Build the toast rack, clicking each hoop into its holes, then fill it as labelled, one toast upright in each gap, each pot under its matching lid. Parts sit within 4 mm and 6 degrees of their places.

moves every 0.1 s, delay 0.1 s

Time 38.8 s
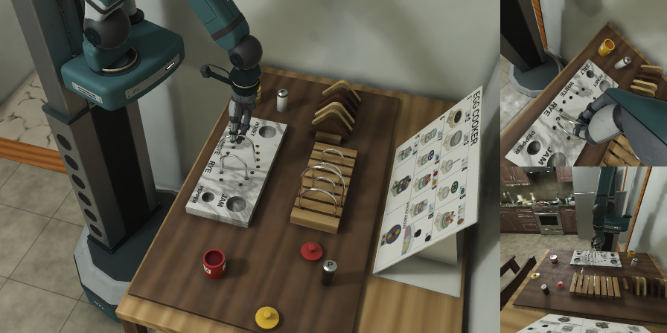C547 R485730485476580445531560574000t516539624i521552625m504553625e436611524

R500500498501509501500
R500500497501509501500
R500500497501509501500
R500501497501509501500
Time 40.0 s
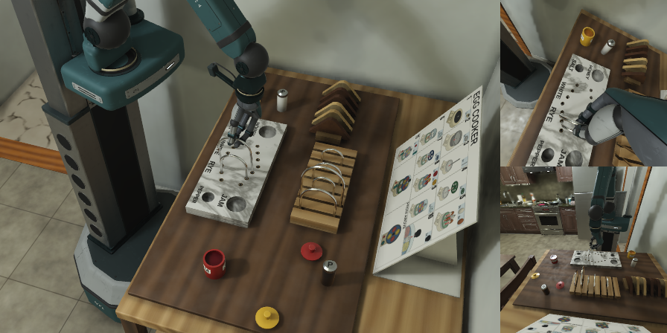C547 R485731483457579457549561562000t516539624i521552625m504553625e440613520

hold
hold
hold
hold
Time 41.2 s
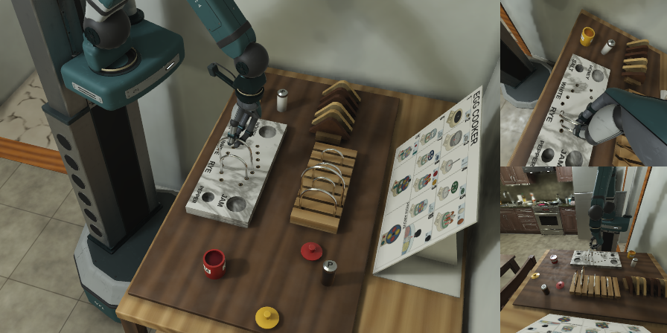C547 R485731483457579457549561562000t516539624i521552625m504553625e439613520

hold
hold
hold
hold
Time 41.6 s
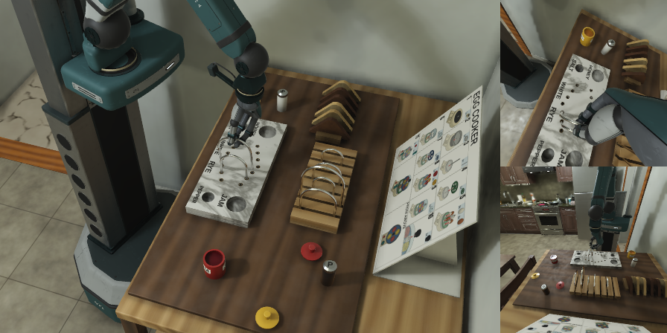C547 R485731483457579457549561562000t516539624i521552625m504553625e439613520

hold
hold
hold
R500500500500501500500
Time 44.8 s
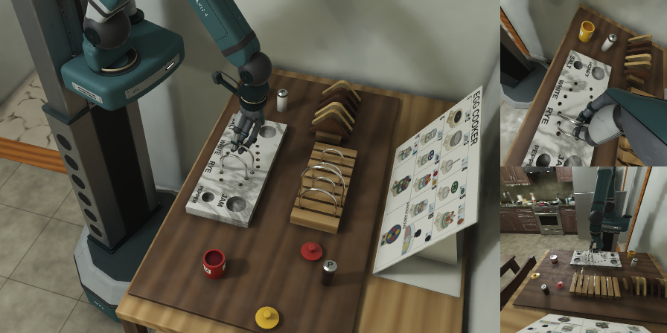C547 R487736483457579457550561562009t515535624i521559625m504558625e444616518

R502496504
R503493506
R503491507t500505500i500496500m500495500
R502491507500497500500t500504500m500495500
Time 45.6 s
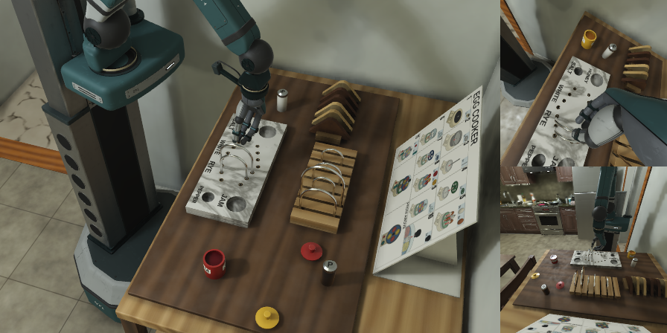C547 R488731486464580451542560568007t516536624i521558625m504556625e440612522

R494496497499482498500t500503500i500495500m500495500
R495497498499485498500t500503500i500495500
R497498498499489499500t499503500i500496500
Rt499504500
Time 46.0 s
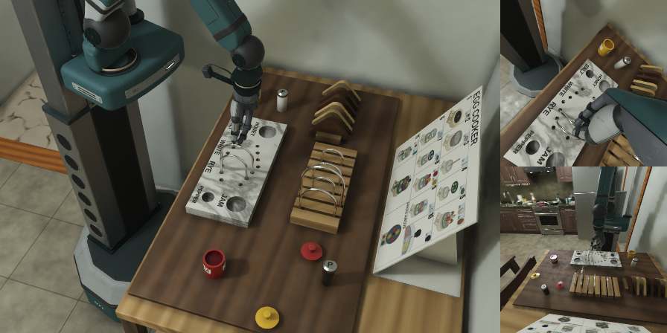C547 R486730485480580443526560575000t516539624i521552626m504551625e436610524

R499500500500499500500
Rt500503499i500496499m500499499
Rt501507497i499493497m500497498
Rm500497499
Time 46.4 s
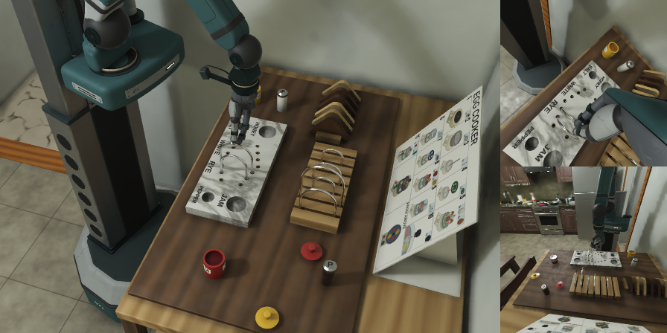C547 R486730485481580443525560576000t515541624i521552626m504550625e436610524

Rt501503499i499497499m500499500
hold
Ri500497499
hold
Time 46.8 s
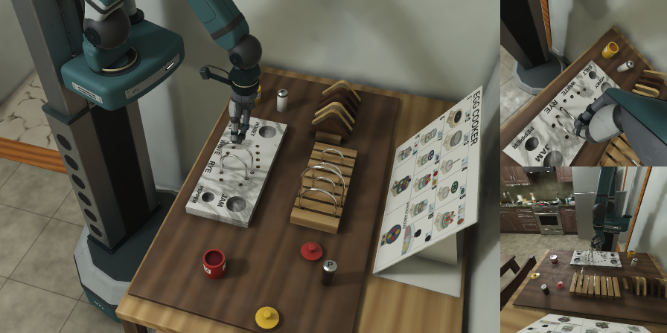C547 R486730485481580443525560576000t515541624i521551626m504549625e436610524

hold
R500501501
R500502502
R500504502500499500500
R500506502
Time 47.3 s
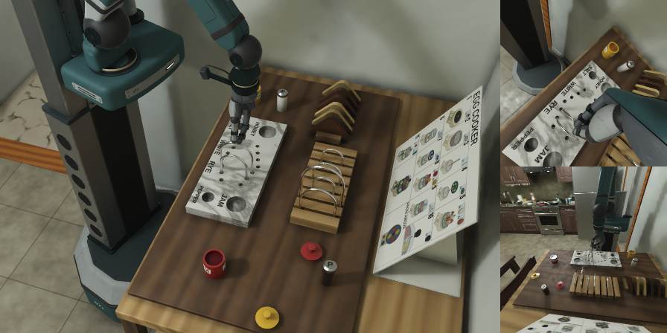C547 R486730485481580443525560576000t515541624i521550625m504549625e436610524

R500507499
R500508497
R500511497i500501500
R500513498t501505498
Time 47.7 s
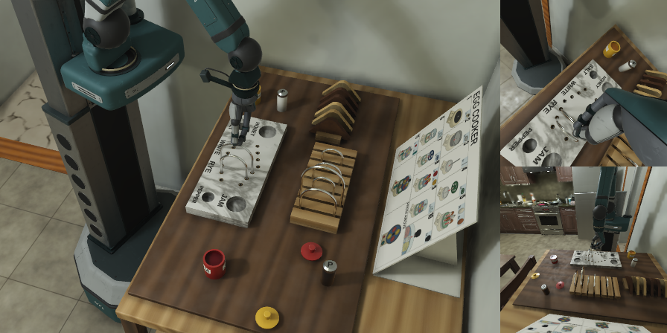C547 R486733485482580442524560576000t514537625i521544623m504545622e438611523

R499513499t501506498
R499514498
Rt502507498i501508503
hold
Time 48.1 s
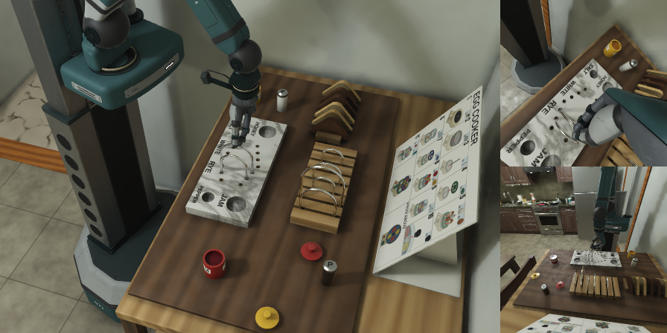C547 R486734486483580442525560576000t513534625i520540621m505541620e439612523

R499511496t501508498i502510504
Ri502511505
Ri502511505
R499508496t501508498
R499504496
R499498496t501507498i502511505
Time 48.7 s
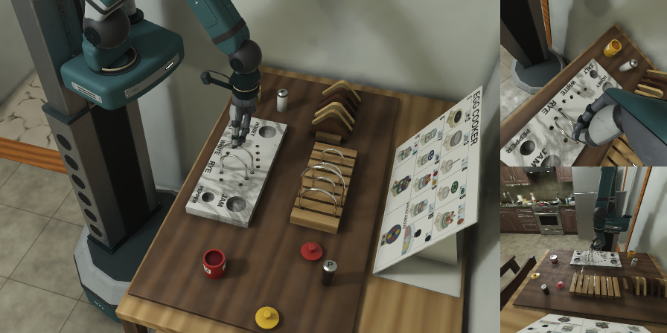C547 R486734485482580442524560576000t513534625i520541621m505542620e438612523

R500490496i502509503
R506483495t500501499i502512504m500508504
R514479493t500494500i502514502m500508501
R525482488t500489500i501515501m500512500
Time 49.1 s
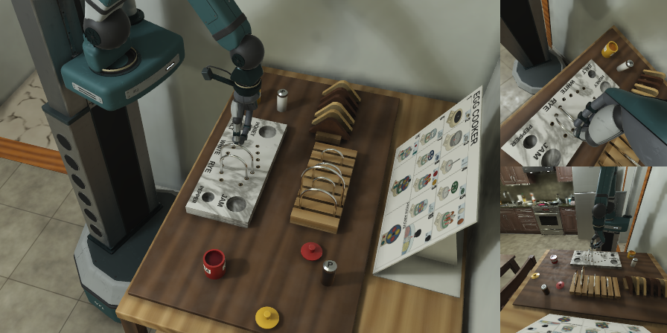C547 R489727483482580443524560576002t513537624i523555625m504552625e437611524

R535488483t501491501i500511500m500512500
R543493479t501495501i499506500
R547496477t501499500i499501500
R549498477
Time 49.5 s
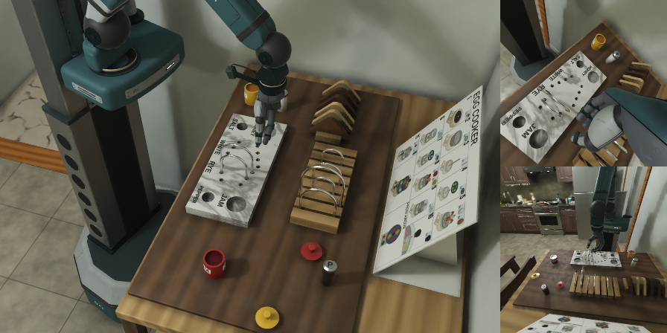C547 R503724476481580443524560576021t514528624i523565625m504563625e443615520

R549498477t500501500i499499500
R549497477t500501500
R548496477
R543496479
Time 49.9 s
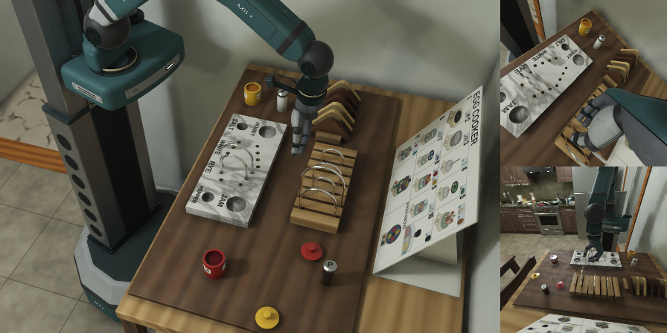C547 R527722465481580443524560576020t514529624i522564625m504563625e461631512

R536496483t501501500i500499500
R525496488
R515497492
R507499496
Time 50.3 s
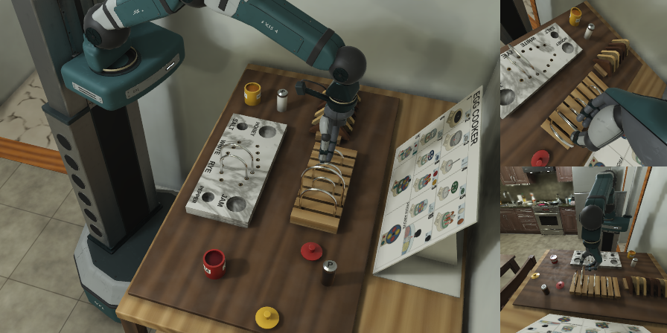C547 R538721460481580443524560576019t515530624i522564625m504563625e467641508

hold
hold
hold
hold
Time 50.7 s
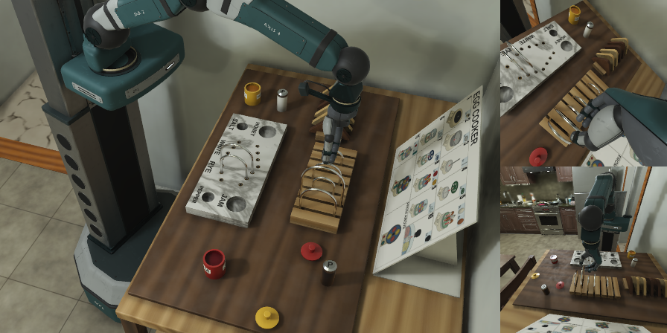C547 R539721460482580443524560576019t515530624i522564625m504563625e469643508

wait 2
R500502500
R500506499
R499510498500501500500
R499512498
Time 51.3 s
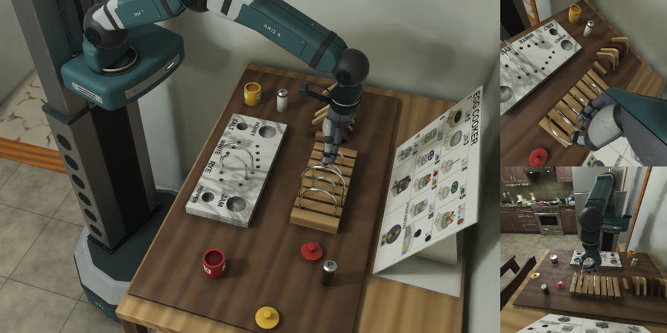C547 R539722459482580443524560576019t515530624i522564625m504563625e469643508

R499512497
R499510497t500504500i500496500m500495500
R499507498
R499504499t500504500i500495500
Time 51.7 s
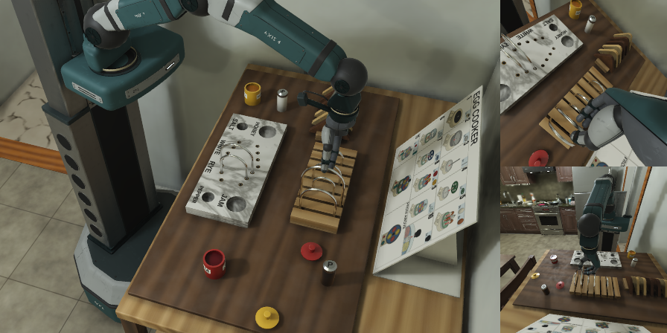C547 R538727458481580443525560576013t515532624i522561625m504560625e469645507

Rt500504500i500495500m500495500
Rt500504500i500495500m500495500
Rt500504500i500495500m500495500
Rt500504500i500495500m500495500
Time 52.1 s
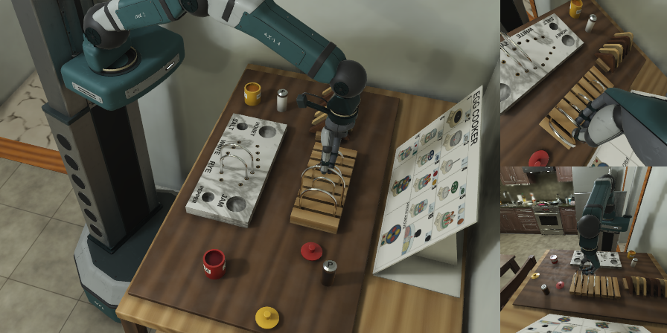C547 R538728458481580443525560576005t516536624i522556625m504555625e469645506

Rt500504500i500495500m500498500
Rt500501499i499499499m500500499
R500499499
R500497500
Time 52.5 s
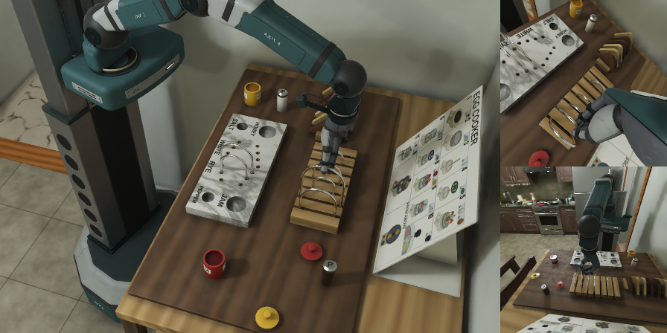C547 R538728458481580443525560576002t515537624i521553625m504555625e469645506

R500495500i500501500m500499500
R499492501
R499488501
R497482502i500499499
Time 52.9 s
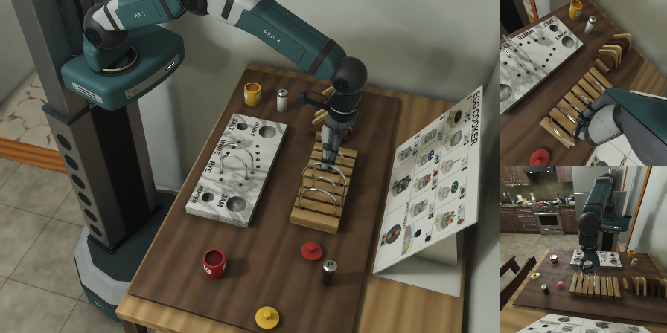C547 R538724458481580443525560576002t515537624i521555625m504554626e469644507

R495476503
R491470506
R488467509500501500500i500499500
R483464513
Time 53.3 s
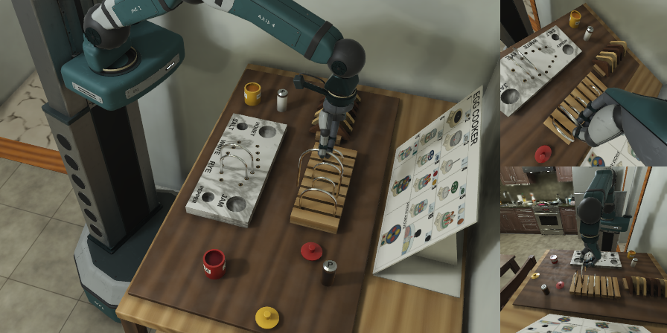C547 R535713461481580443525560576002t515537624i521554625m504554625e464636510

R480462516500501500500
R475464519500502500500
R471468521
R467474523500502501500
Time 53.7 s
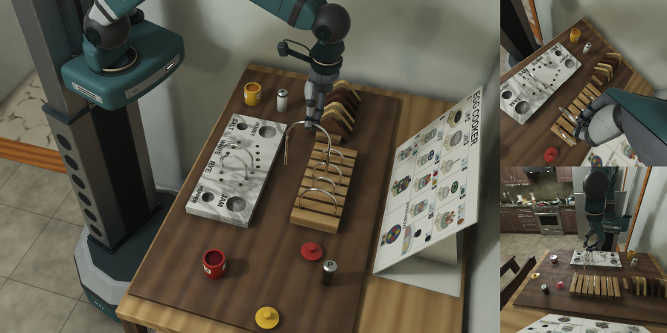C547 R526699467481580443527560575002t515537624i521554625m504554625e457626514

R465479526
R462486528500502501500
R460493530
R460499530500502501500
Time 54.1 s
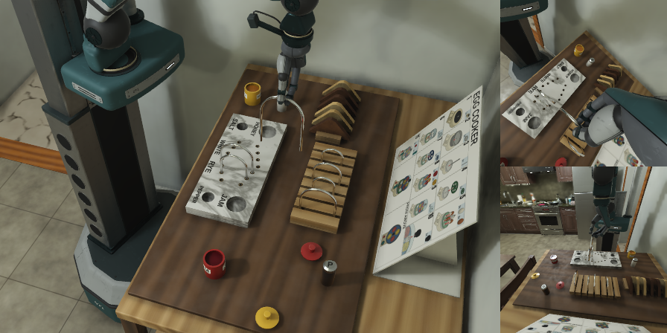C547 R509691480479580443528560575002t515537624i521554625m504554625e438611526

R462505528500502501500
R467512525500502501500
R472519521500502501500
R479526516
